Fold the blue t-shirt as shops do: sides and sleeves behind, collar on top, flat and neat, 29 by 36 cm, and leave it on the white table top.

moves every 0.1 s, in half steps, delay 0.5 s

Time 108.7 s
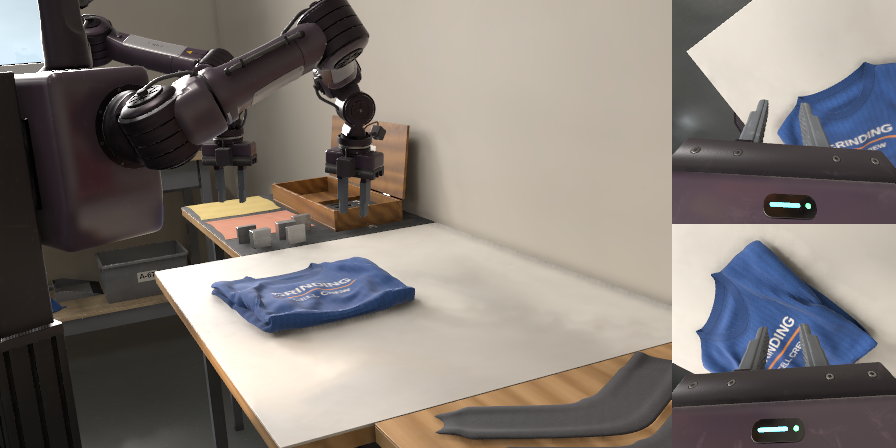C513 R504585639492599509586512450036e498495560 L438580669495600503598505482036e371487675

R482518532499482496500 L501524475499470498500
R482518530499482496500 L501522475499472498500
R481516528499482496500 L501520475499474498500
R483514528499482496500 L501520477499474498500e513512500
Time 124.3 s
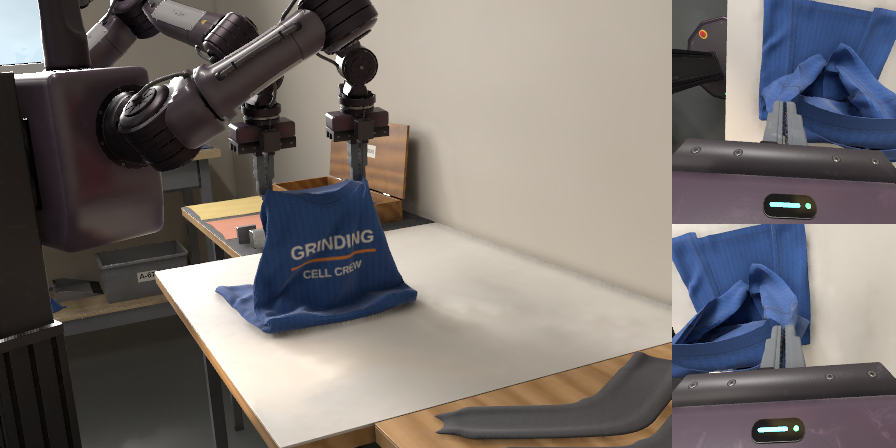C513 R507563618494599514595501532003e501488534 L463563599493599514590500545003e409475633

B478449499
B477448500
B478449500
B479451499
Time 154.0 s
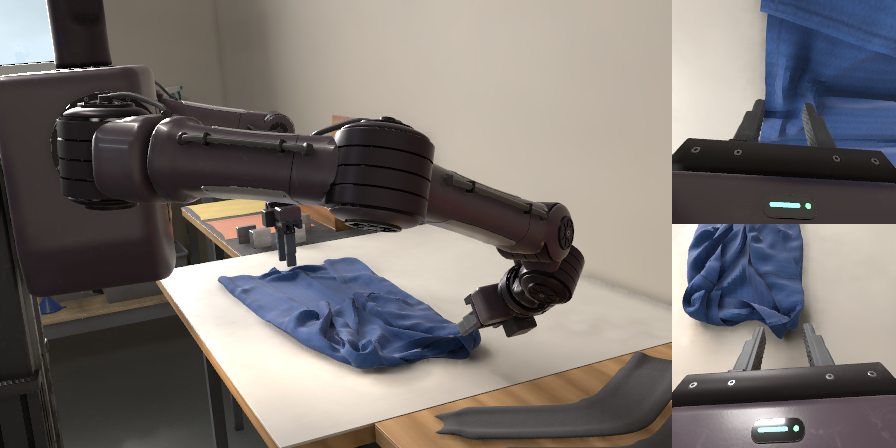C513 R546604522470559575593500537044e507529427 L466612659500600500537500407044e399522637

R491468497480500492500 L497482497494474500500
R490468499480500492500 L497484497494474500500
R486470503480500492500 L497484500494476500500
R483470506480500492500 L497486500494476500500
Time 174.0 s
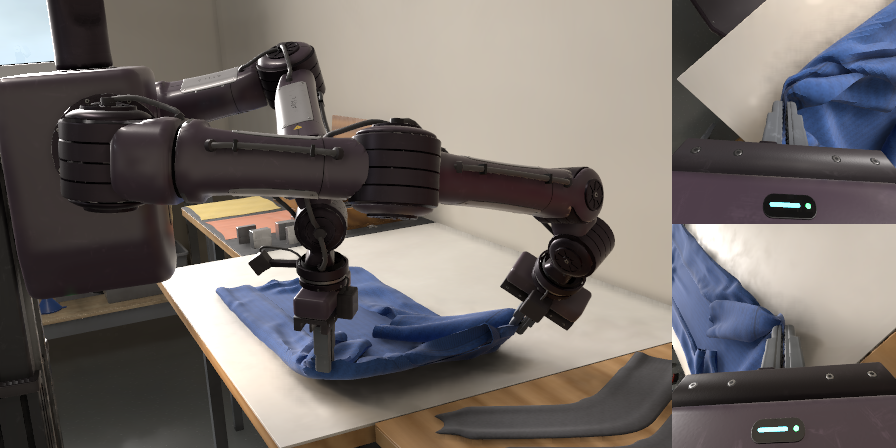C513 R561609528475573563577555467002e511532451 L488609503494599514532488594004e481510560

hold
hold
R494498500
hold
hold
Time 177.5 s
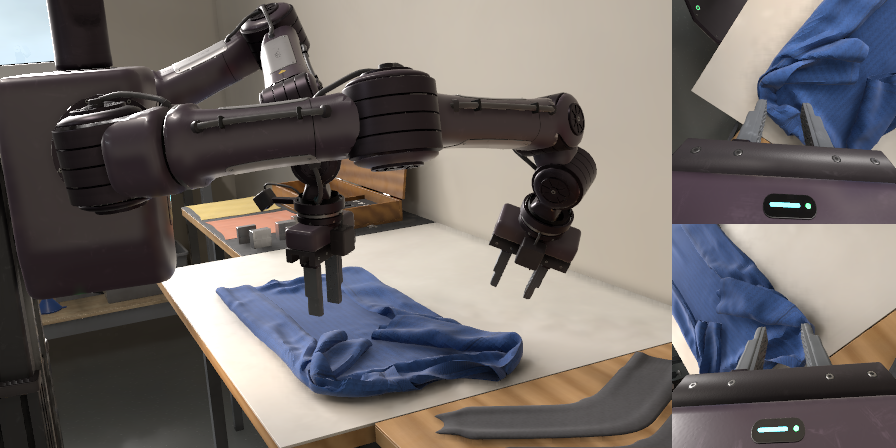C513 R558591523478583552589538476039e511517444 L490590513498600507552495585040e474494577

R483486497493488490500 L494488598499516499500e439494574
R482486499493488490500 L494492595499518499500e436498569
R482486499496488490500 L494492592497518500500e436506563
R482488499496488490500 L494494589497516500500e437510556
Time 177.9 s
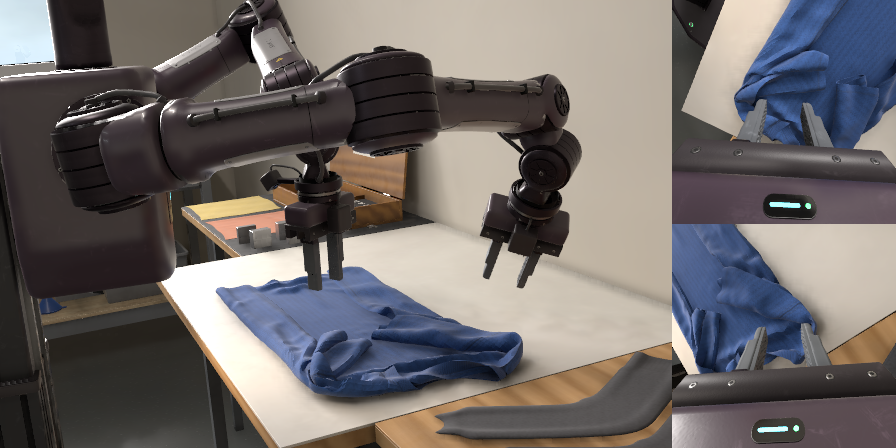C513 R555587523480587546594530484039e510513442 L490586532499600504563497577040e467490594

R483488497494488492500 L491498584499516499500e441512546
R484486499496488493500 L488500578500514500500e447514540
R483486500497488494500 L488500575500512500500e451514533
R483488497499490496500 L490502574500510500500
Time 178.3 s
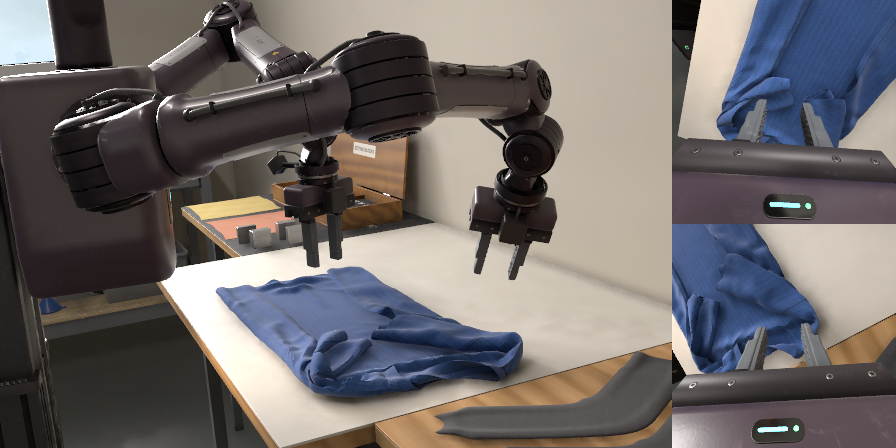C513 R552585522483590541597523491039e510510441 L490584551500600502572499569040e453490612

R483490497499490496500 L490504574501508499500
R484488499499490496500 L488506572503510500500
R484488499499490496500 L488508569501510501500
R486490497499490496500 L488508567500508500500
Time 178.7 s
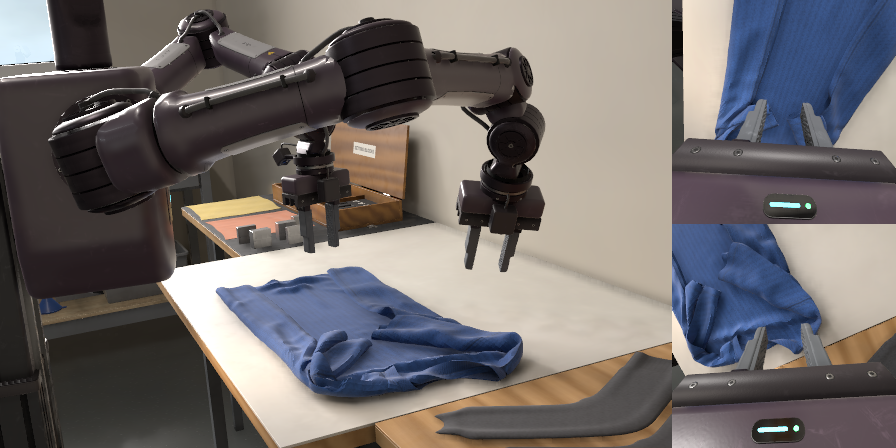C513 R549582522486592536599515500039e509506441 L488584572500600499581500558040e439492623

R486490497499492496500 L487510565501508499500e465516513
R486490497499492496500 L487512562503508500500e470514510
R486490497499492496500 L487510560501508501500
R487492499499492496500 L488512558500508500500
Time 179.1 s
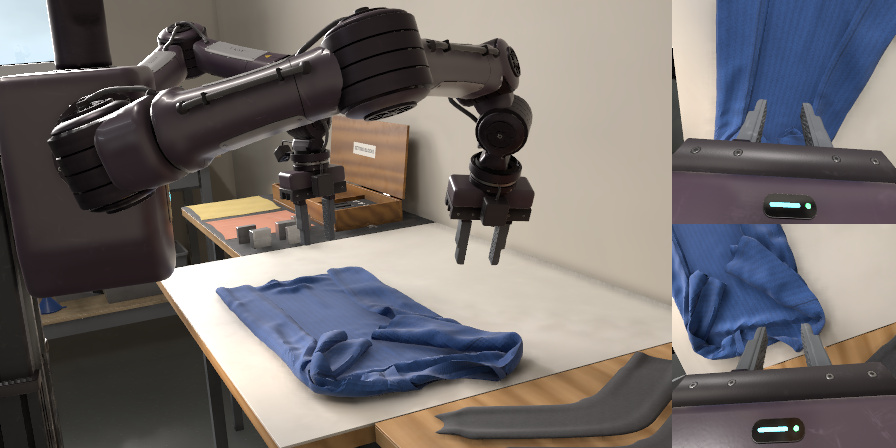C513 R545580522486593533599512508039e508504440 L486585589500600500585500552040e427497630

R487494499499492496500 L488512555501508499500
R487494499499492496500 L487512551503506500500
R489494497499492496500 L487512548501506501500
R491494497499494499500 L488512544500506500500
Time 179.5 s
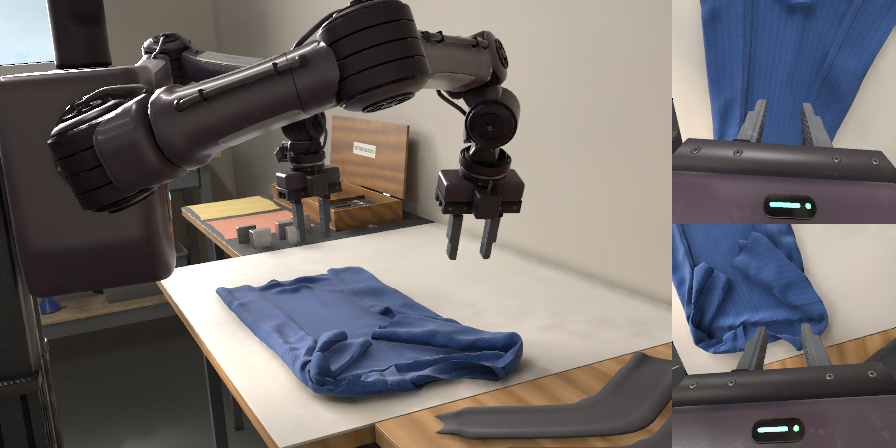C513 R543577522487594531599509514039e508502440 L484587603500600499589500546040e418501634

R491496497499494499500 L489512540501506499500
R491498497 L489510531
R493498499 L493504513500502500500
R497498497501498499500 L497500500
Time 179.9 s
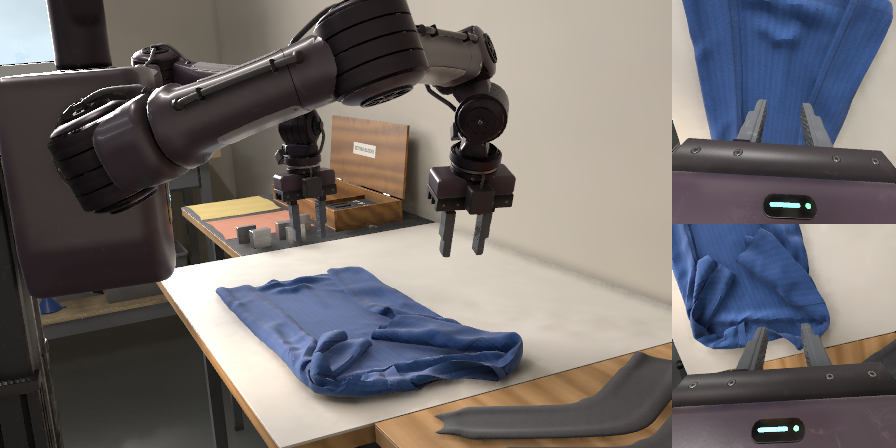C513 R541576523488595530598506520039e507501439 L481590615500600499591500541040e412506636

hold
R499500496500500500500
hold
hold
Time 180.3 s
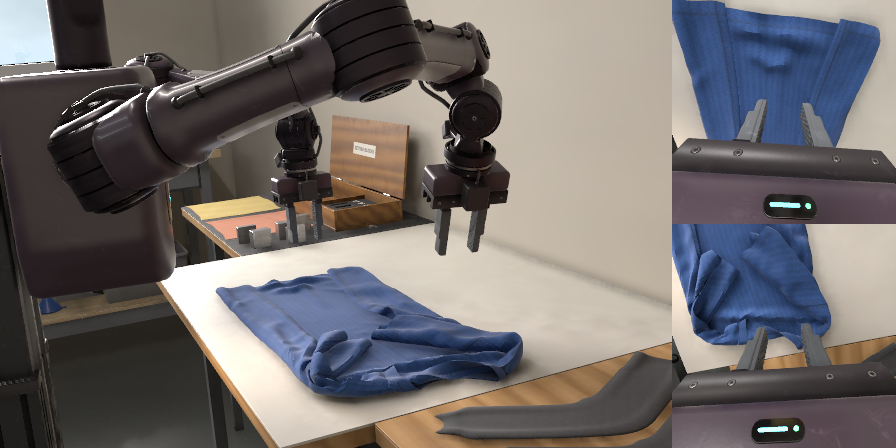C513 R539576523489595528597505524039e507500440 L479593625500600500593500537040e408510637

R500500497 L499496496
R500500494 L500496494
hold
hold
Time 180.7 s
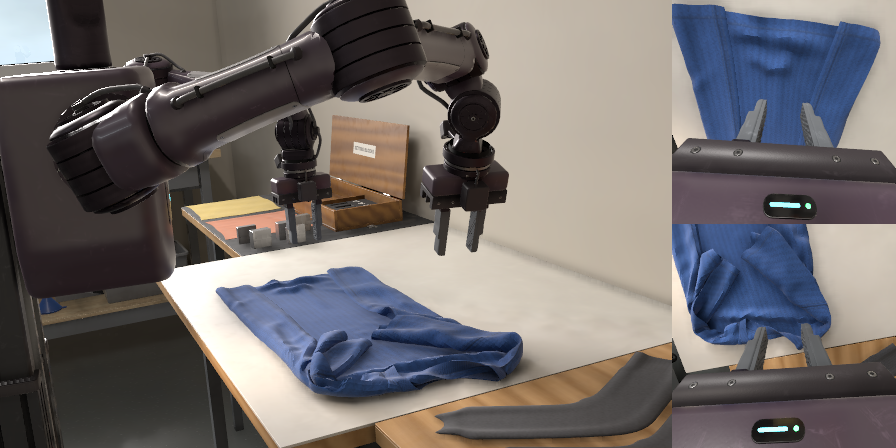C513 R539575522489595528597504525039e507500439 L479594626500600499593500537040e408510637

R499498499
hold
R500498494 B500501500
R501498487 B500503501
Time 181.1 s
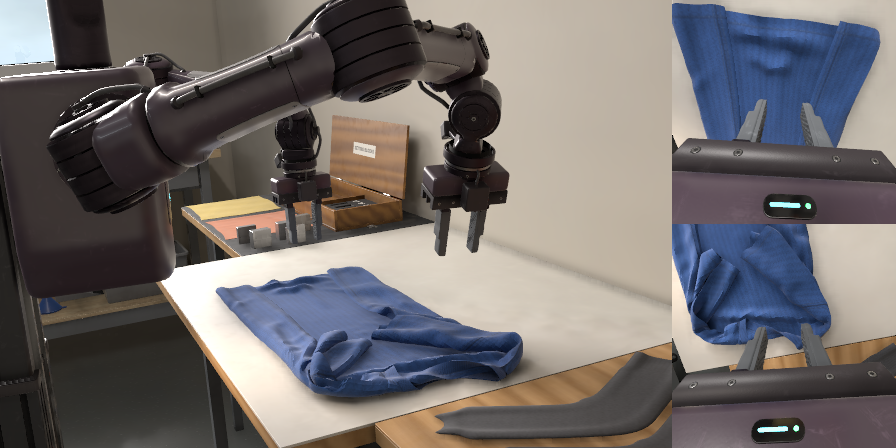C513 R539576522489595528597504525039e507500439 L479593625500600499593500537040e408510636

R503498480500502500500 B500505503
R504498476 B499508504
R504500470500502500500 B499510505
R505498466500502500500 B499512506
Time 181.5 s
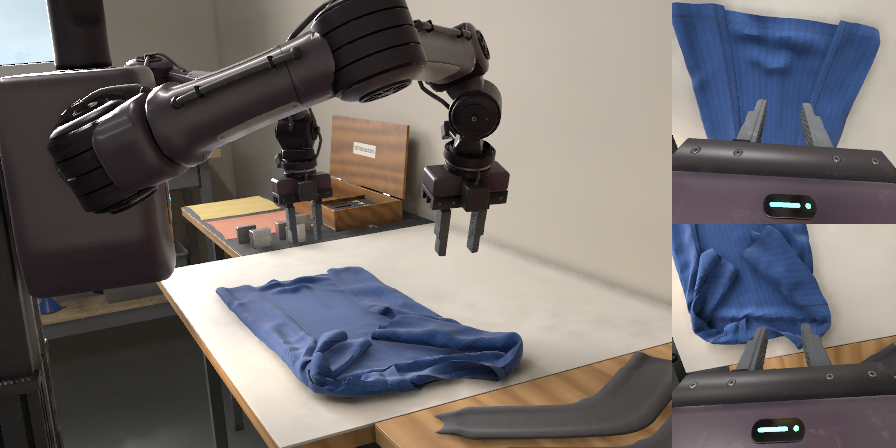C513 R539576522489595528597504525039e507500439 L479593625500600499593500537040e408510637

R507498462500502500500 B500513507
R509500458500504500500 B499514507
R510500456 B499514508
R511498453500502500500 B499515508
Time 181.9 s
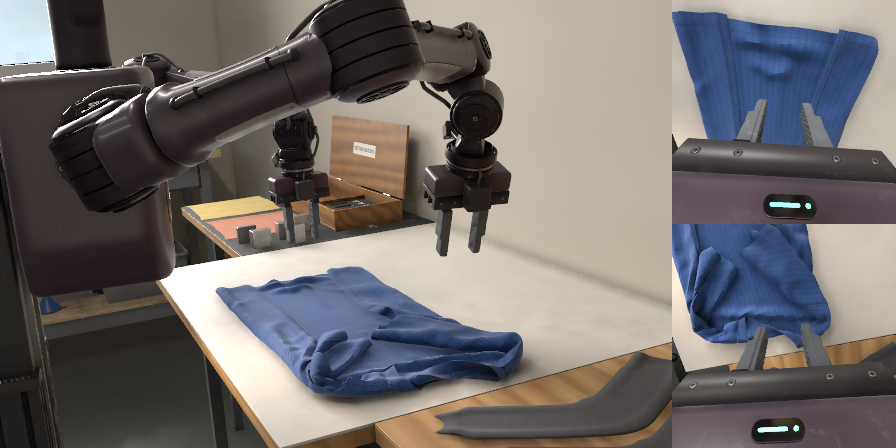C513 R539576522489595528597504525039e506500440 L477593628500600500593500538040e406510639

R509498452500504500500 B499515508
R510500455 B499515507
R507498458500502500500 B499514507
R507498461500504500500 B500513507
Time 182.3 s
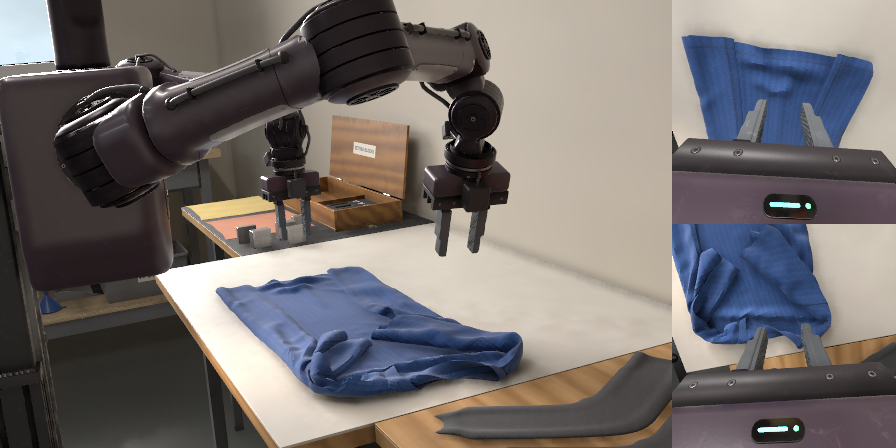C513 R539576522489595528597504525039e504500441 L473593636500600499592500540040e402510644

R507500464 B500512507
R509500468 B499511505
R506498473500502500500 B499509504
R501498480 B500506503
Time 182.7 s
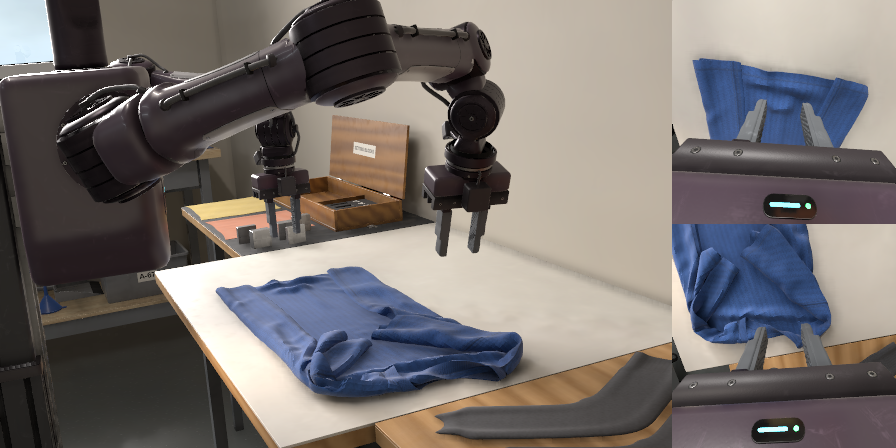C513 R539576522489595528597504525039e501501443 L468593642500600499591500541040e396510650

R501500486 B500503502
R502500490
hold
hold
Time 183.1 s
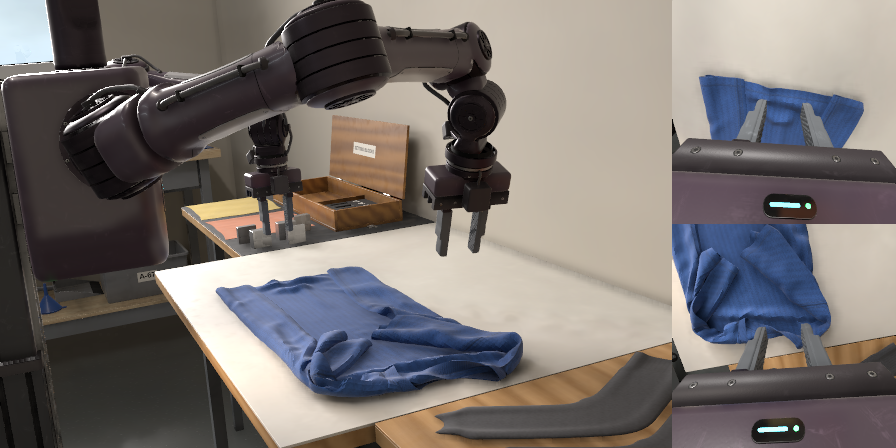C513 R539576522488595528597504525039e499501445 L463593649500600499590500543040e391510655

hold
hold
R492504497498506501491 L497504497500500500490
R488510495496514501500 L496510495500502500500
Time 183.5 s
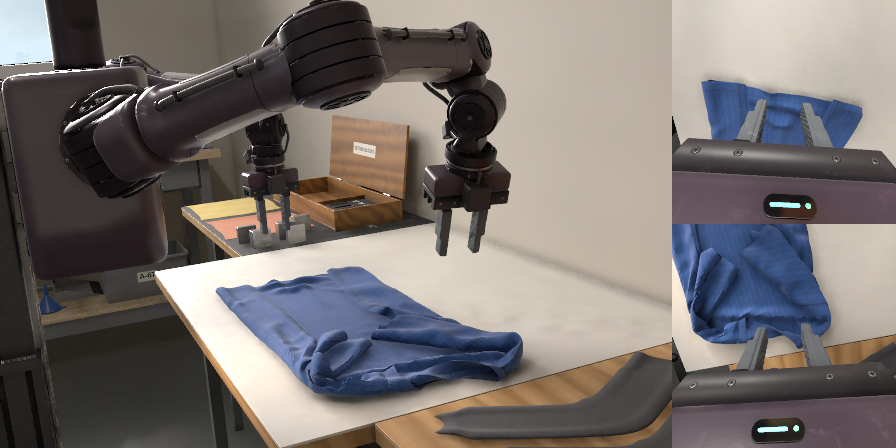C513 R539576522488595528597504525039e498502446 L462593651500600499590500544040e390510657

R485514495496518501500 L496512495
R482514495494520502500 L496512495
R482514492494520502500 L493514495502502499500
R481514493493522501500 L493514495
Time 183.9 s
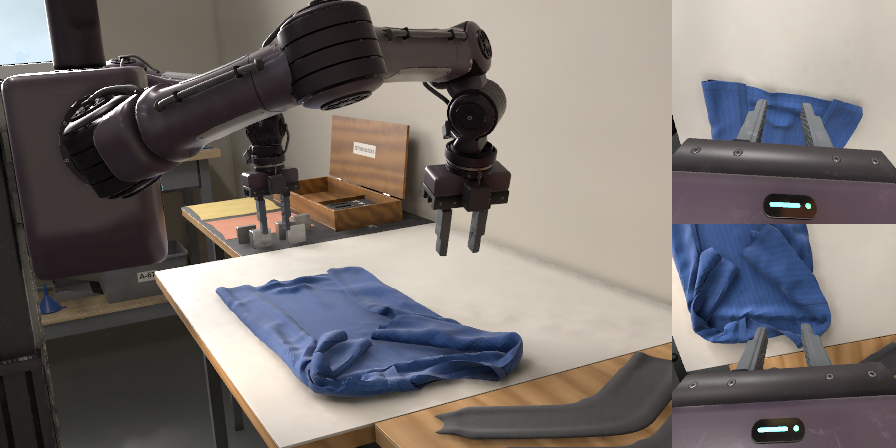C513 R539575522488595528597504525039e498502446 L462593651500600499590500544040e390510656

R478516493493524501500 L492514494500502500500
R478518493493524504500 L492514494500502500500
R479518492493524504500 L492516494500504500500
R479518492491526502500 L489516494
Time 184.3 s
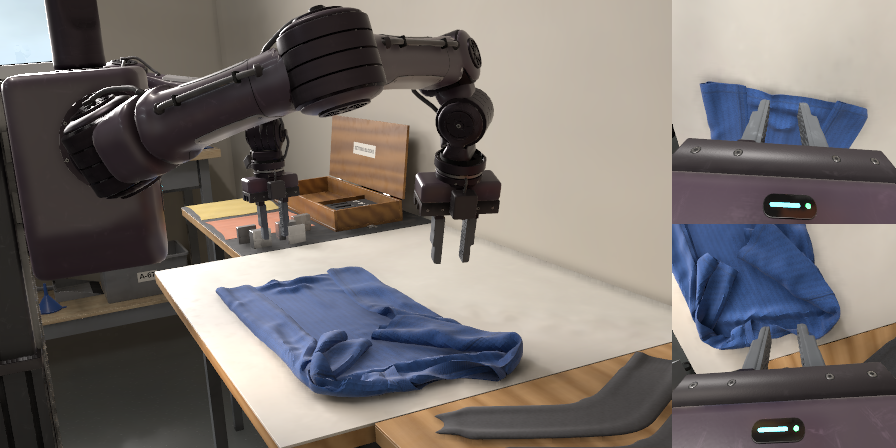C513 R536579521491596525599507510030e498503444 L462597650500600500590500543030e390511657

R476518491491528502500e500494503 L488514492500502500500
R475518493491528502500e500488506 L488512492
R475518493491528502500e502494506 L488512492500504500500e496516501
R475520493493528504500e504502505 L488512492
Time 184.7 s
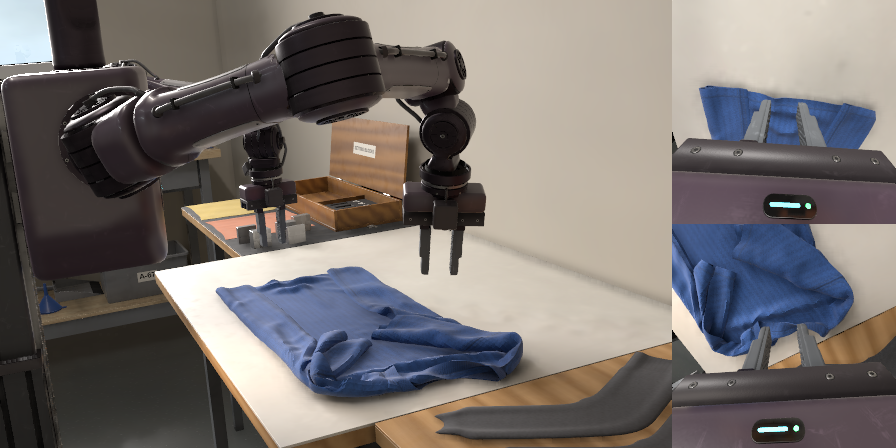C513 R531583520493598521599509492030e497505442 L460600649500600500591500541030e389512657

R476520491493530504500 L486510493500502500500
R476518491491530502500 L486508491502502499500
R474518491493530501500 L485508489
R476518491494530500500 L484506490
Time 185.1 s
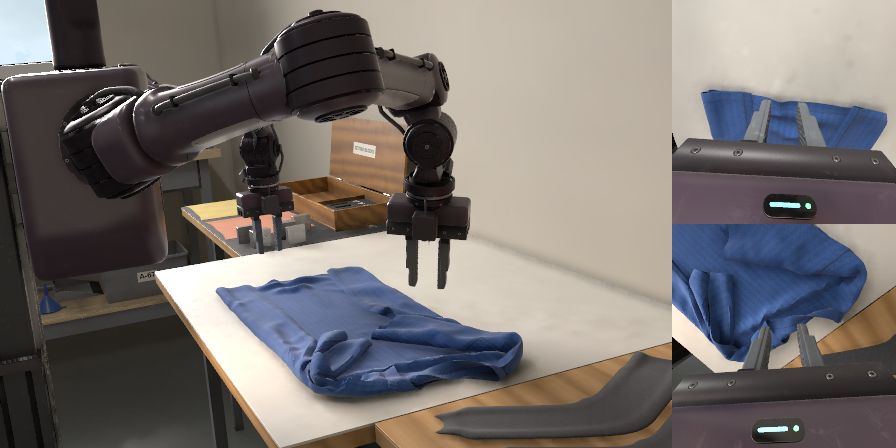C513 R527586518495599516596509473030e497504442 L458603648500600500592500540030e388514657

R476518491494528500500 L484506490
R478516493494528500500 L482506489
R479514492496528498500 L482506489e487512501
R478514493497528500500e500492503 L481504490e489514496
